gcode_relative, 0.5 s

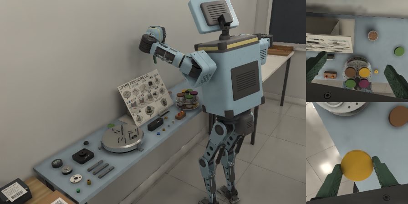R 432 -518 151, -2 7 -100, 99 12 -1, 57. L 471 200 337, 0 0 -100, 15 -99 0, 110. Base. Camera -1118 1245 895, 78 -46 -43, -54 -84 -7

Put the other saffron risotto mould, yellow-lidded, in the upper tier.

T1 G91 G1 X-30.0 Y114.9 Z10.4 A0.0 B0.0 C0.0 S47.0
